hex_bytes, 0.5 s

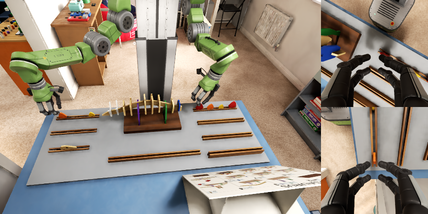R -486 616 532, 0 100 0, 11 0 -99, 17, tips 18 -17 147, 18 17 147, -18 16 147, -18 -17 147. L 216 590 592, -21 98 -3, 81 19 55, 18, tips 18 17 147, 18 -17 147, -18 -17 146, -18 17 147. Base. Camera 698, 3 74 68, 100 -4 0

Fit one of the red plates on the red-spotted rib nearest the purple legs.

800800800800800800DBE8008008008008008008008008008008008007FE89879E75B7773C3D9E800800800800800800800800800800800800800800800
